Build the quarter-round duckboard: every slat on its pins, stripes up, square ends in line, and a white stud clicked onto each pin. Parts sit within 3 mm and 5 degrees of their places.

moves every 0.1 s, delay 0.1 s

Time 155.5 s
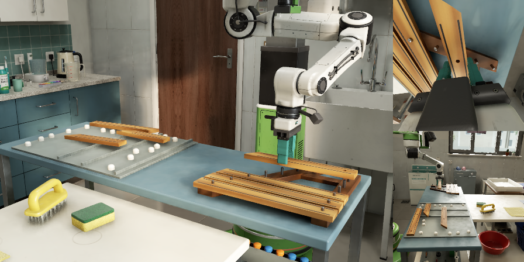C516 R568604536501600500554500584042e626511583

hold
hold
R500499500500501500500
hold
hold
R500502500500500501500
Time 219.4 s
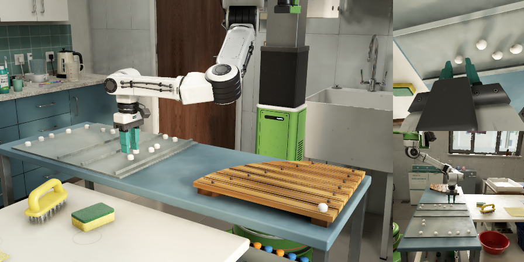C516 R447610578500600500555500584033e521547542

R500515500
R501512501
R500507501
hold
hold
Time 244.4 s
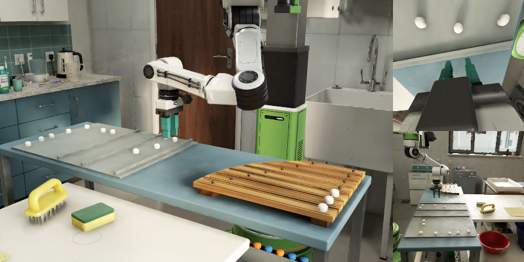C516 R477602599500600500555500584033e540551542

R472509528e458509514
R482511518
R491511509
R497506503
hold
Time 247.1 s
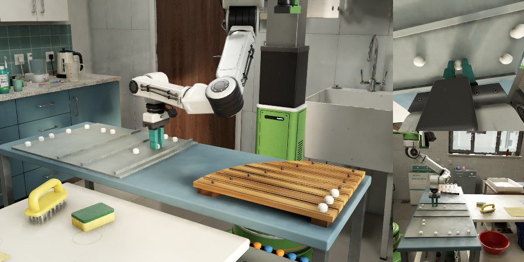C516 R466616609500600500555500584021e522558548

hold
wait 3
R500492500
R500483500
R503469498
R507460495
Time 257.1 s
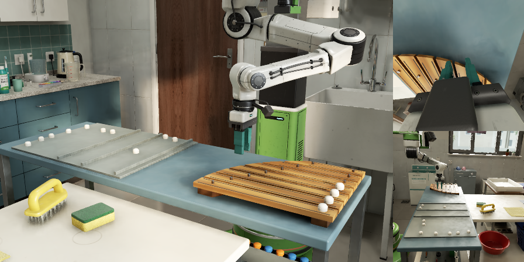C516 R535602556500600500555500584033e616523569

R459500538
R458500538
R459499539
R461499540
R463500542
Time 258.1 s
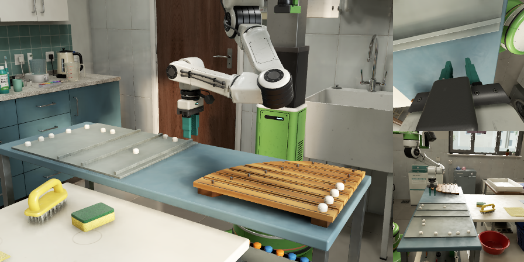C516 R496602600500600500555500584033e558550543

R477499552e412502507
R478501551e414499516
R480505546e426499521
R483509538e448507524
R489511525e475511518
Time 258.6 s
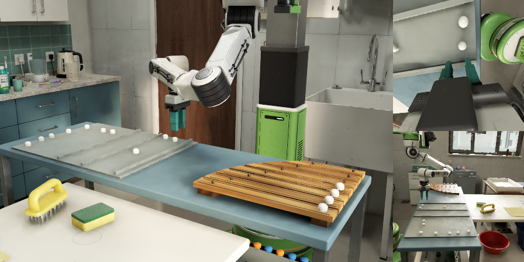C516 R484604626500600499555501584033e512550546

R494510512
R497506503
hold
R500500500
hold
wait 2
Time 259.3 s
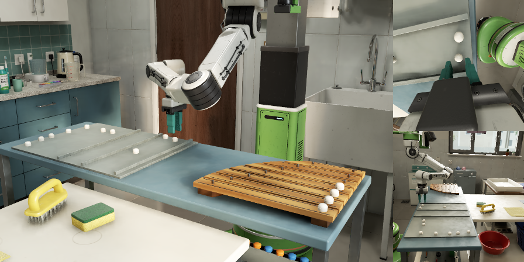C516 R481607631500600500555500584033e506553552

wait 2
R500505500
R500510500
R500515500
R500517500
R500515500
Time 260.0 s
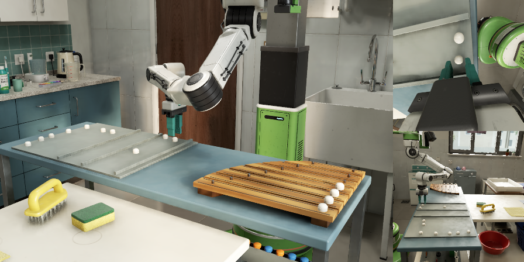C516 R481611631500600500555500584033e507554552

R501511500
R500506501
hold
hold
R500500500500500500467
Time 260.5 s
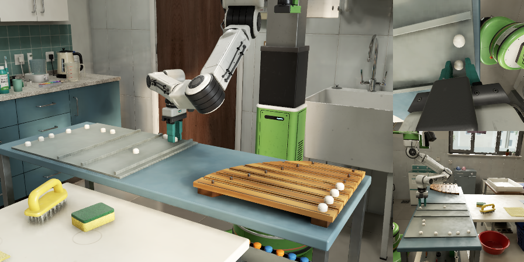C516 R481616631500600500555500584033e508556552

hold
hold
hold
hold
hold
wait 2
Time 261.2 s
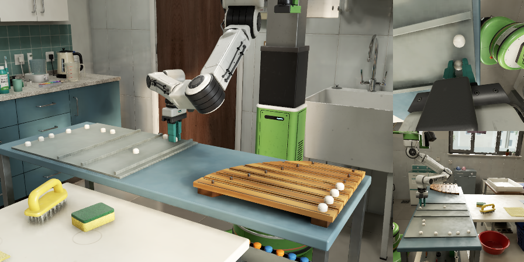C516 R481616631500600500555500584021e508556552

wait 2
R500492500
R501483500
R501470498
R503462492
R508466477
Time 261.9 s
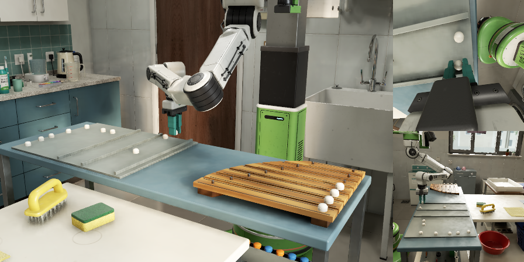C516 R482607630500600500555500584021e507554552

R514477462
R518488453
R519496450e562467468
R520499449
R521500449
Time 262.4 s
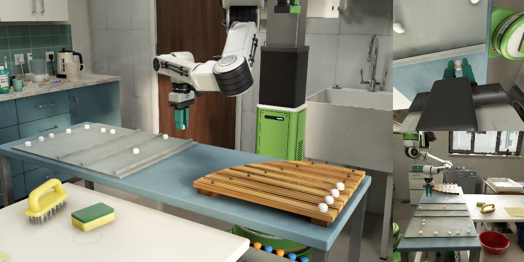C516 R490599608500600500555500584021e527541538

R524500450
R526500452
R530499454
R533499456e572474514
R536500459e578493527
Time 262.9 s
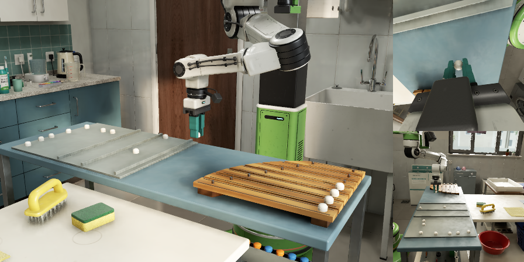C516 R504599583500600500555500584021e565522534

R539500462e576502537
R541500464e571503543
R543500466e563502547
R545500469e554499548
R546500470e543488543
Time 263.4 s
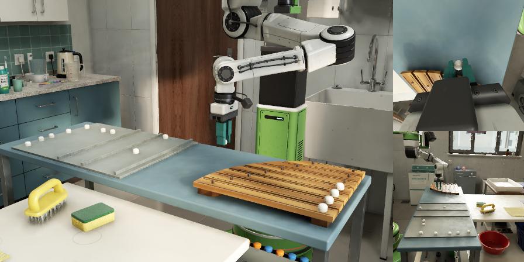C516 R526599564500600500555500584021e603521554

R546500469e535481538
R545500469e530478534
R545500470e524480531
R546499470e519484529
R546499469
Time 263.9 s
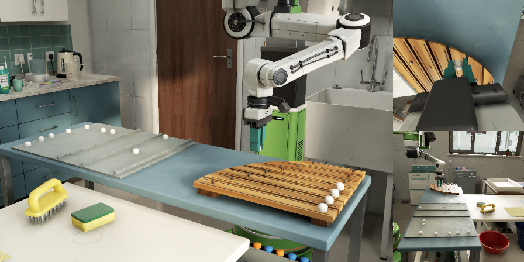C516 R550599548500600500555500584021e622512574

R546500469
R545501470
R545500470
R545499470
R546499470e503498507
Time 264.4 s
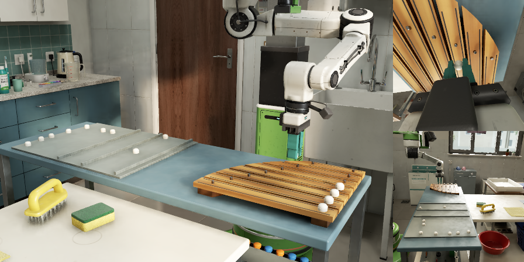C516 R575599532500600500555500584021e628508586

R546500469e502499504
R545500470e500502500
R541502473e498506496
R535505477e497509494
R523507484e497507494
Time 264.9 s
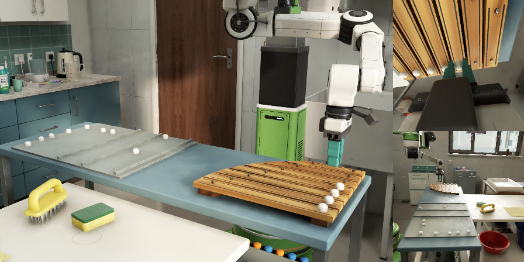C516 R598599516500600500555500584021e628509587

R511508491e498508497
R503505496e499505499
Re499502498
hold
hold
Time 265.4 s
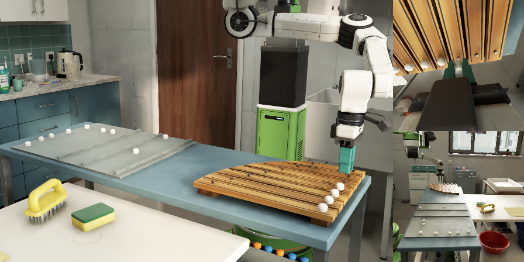C516 R603602513500600500555500584021e627513585

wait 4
R500504500
R500508500
R500511501
R501512501
R500511500
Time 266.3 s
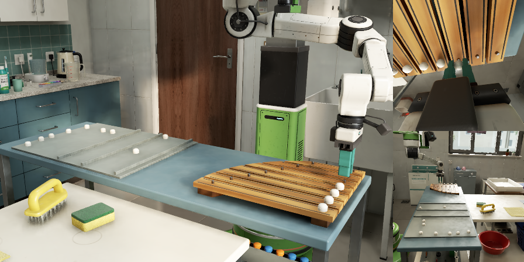C516 R603605513500600500555500584021e627514585

R500508500
R500505500
R500504500
R500503500
hold
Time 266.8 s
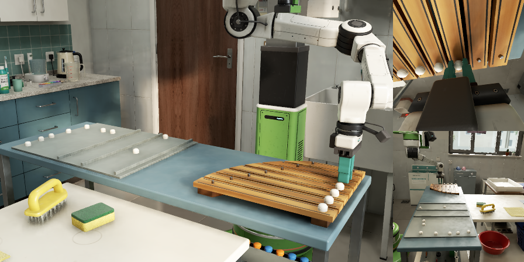C516 R603609513500600500555500584021e627517585

hold
hold
R500503500
R500507500
R500507500
R500508500
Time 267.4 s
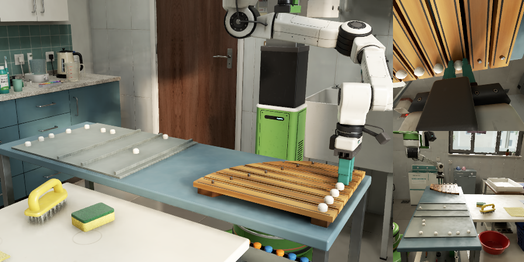C516 R603610513500600500555500584021e626518585

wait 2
R500505500
R500502500
R500500500
R500498500
Re500495498
R500497500
hold
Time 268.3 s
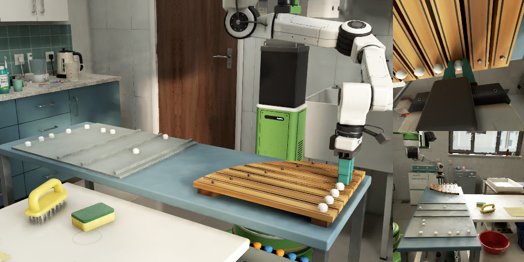C516 R603610513500600500555500584021e627518585

hold
R500497500500500500512
hold
hold
hold
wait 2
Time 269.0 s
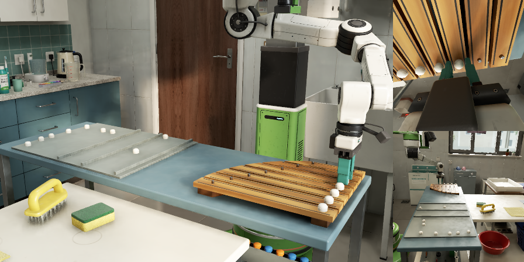C516 R603609513500600500555500584033e627517584

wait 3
R500493501
R497486502
R485482508
R470484516
R459489523e501487500
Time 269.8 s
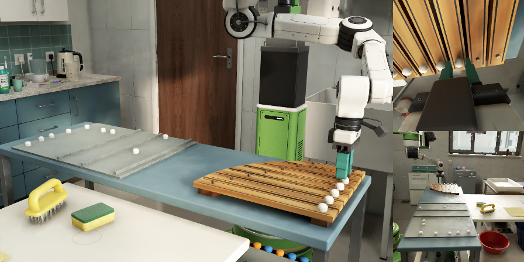C516 R601605514500600500555500584033e627514585

R453496526
R450500527
R450500527
R450500527e493501486
R451500527e491502483
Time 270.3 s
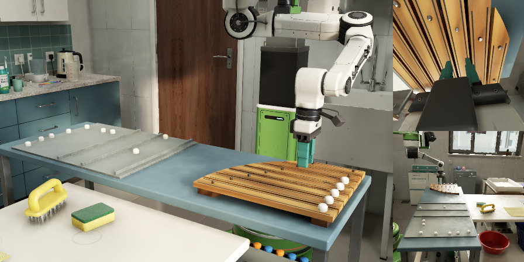C516 R576602527500600500555500584033e627511584

R451499527e488504479
R451499527e486508477
R450500527e483509473
R450500527
R451500527
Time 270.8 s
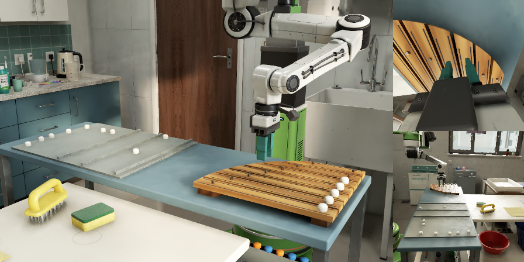C516 R550602541500600500555500584033e620513572

R451499527
R451500527
R451500527
R451499527
R450499527
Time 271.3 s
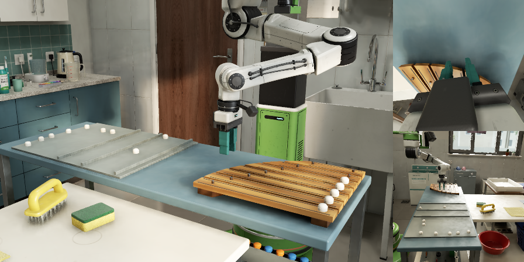C516 R523602555500600500555500584033e604523555

R450500527
R451500527
R451500527
R451500527
R451500527e435516489
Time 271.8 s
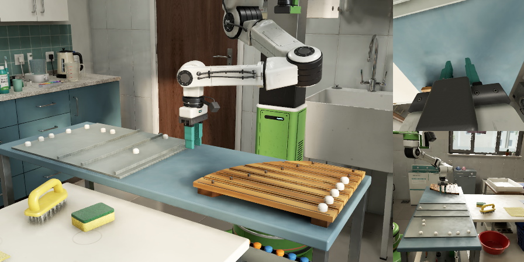C516 R497602569500600500555500584033e574536540

R451500527e434513494
R450499527e435512499
R451500527e437512504
R451500527e439510508
R452500526e442507511
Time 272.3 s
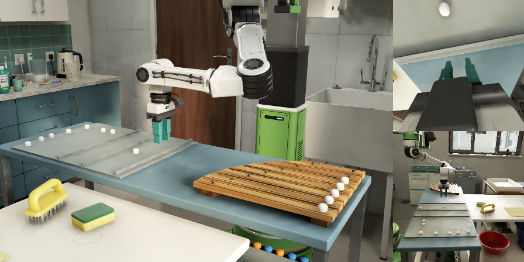C516 R470602583500600500555500584033e539543538

R457504524e450506513
R464509520
R476511513
R488511507
R497507502
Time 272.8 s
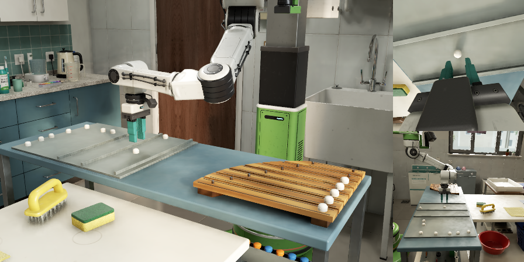C516 R450605595500600500555500584033e515547544

hold
hold
hold
hold
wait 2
R499504500
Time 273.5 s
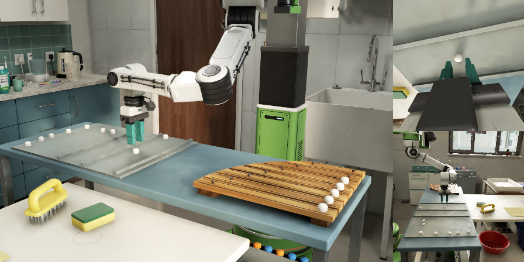C516 R449607595500600500555500584033e515548545

R499510500
R500515500
R500517500
R500515500
R500511501
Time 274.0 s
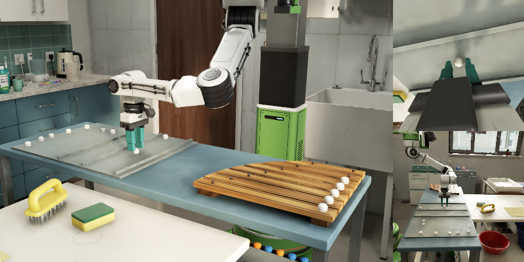C516 R449614595500600500555500584033e515551546

R500506501
hold
hold
R500500500500500500467
hold
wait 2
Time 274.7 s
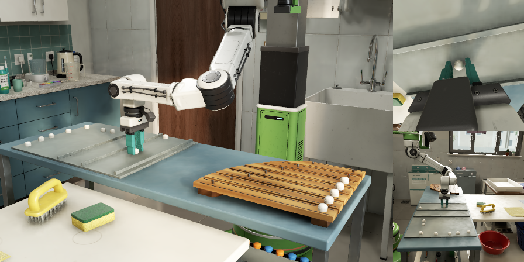C516 R449616595500600500555500584033e516552547

hold
hold
hold
hold
R500492500
R501483499
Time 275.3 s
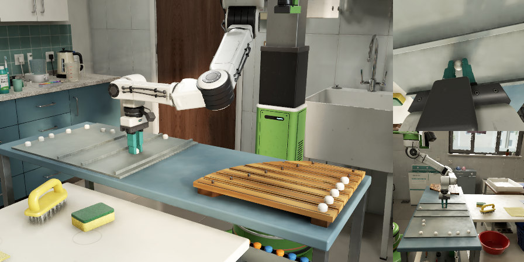C516 R449616595500600500555500584021e516552547

R503470499e498485492
R508461497e501480489
R522465490
R537477483
R547489479
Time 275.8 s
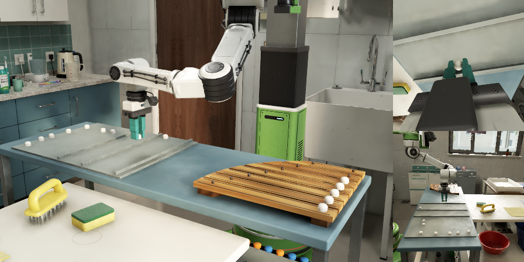C516 R453601593499600500555500584021e518545542

R550496477
R550499477e560492492
R551500477e562488495
R551500477
R551500478
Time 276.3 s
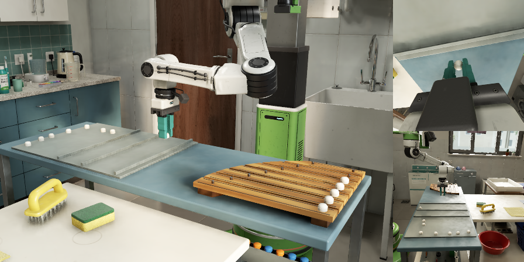C516 R479598581499600500555501584021e549541537

R550500478
R550500477
R550500477
R551500477
R550500477
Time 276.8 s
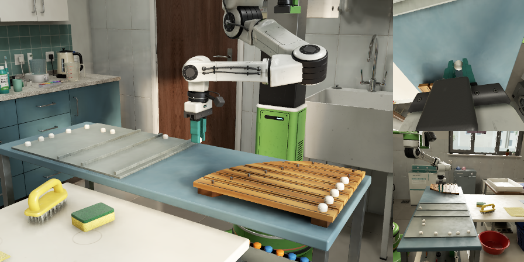C516 R506599570500600500555500584021e585532544

R550499477
R551499477
R551500477
R550500477
R550500477
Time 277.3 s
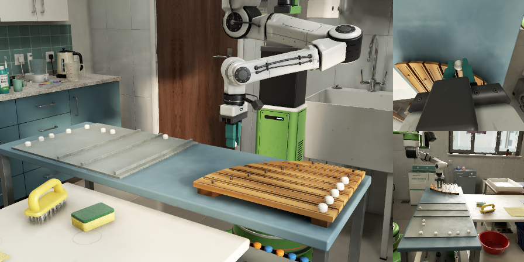C516 R533599558500600500555500584021e613519564

R550500477
R550500477e521481534
R550499477e516482530
R550499477e515485529
R550500477
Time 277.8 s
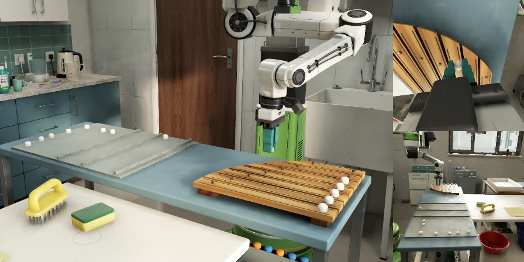C516 R560599545500600500555500584021e627509583

R551500477
R551500477
R550500477
R550500477
R549500478e502500506
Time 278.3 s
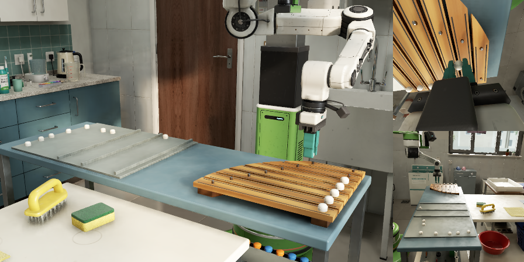C516 R587599533500600500555500584021e631506595

R545502480
R538504483
R526507488
R514508494
R505505498
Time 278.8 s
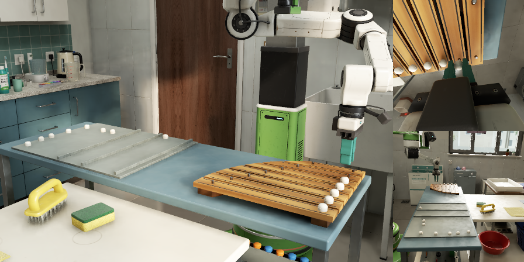C516 R609600524499600500555500584021e632509596

R501502499
hold
hold
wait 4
R500504501
R500508501
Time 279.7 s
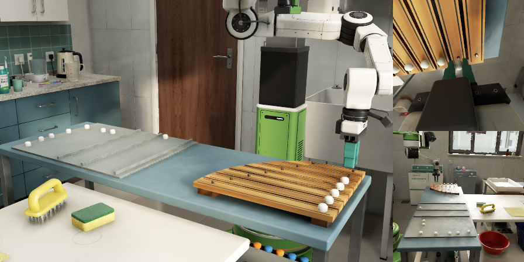C516 R610602523500600500555500584021e631510596

R500511500
R500511500
R500510500e499502498
R499508500
R500506500
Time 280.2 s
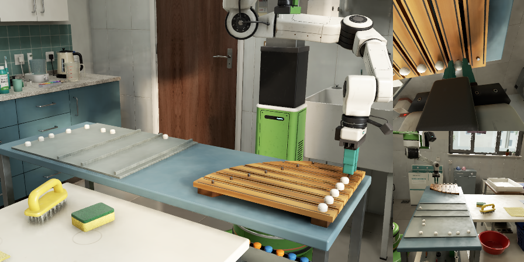C516 R610607523500600500555500584021e631513595

R500506500
hold
hold
hold
R500503501
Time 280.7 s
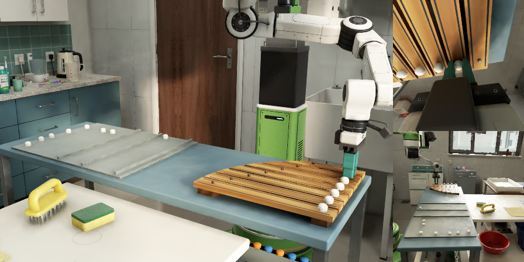C516 R610610523500600500555500584021e631515594

R500507501
R500507500
R500508500
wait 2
R500505500
R500502500
R500500500
R500498500
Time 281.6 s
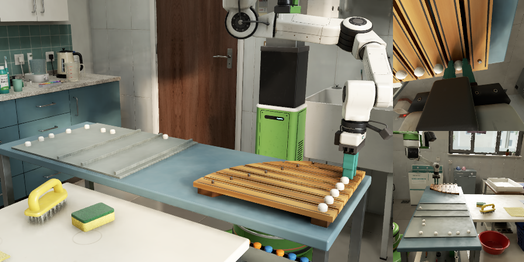C516 R610610523500600500555500584021e631515594

hold
R500497500
hold
hold
R500497500500500500512
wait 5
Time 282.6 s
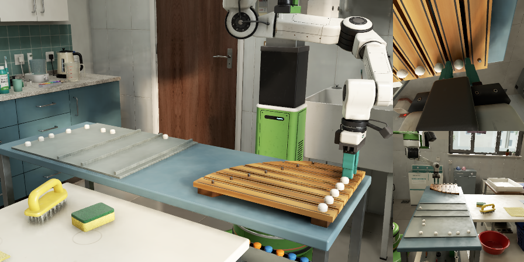C516 R610609523500600500555500584033e631515595

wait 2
R499493501
R497486502
R485482508
R470483516e502483503
R459490523
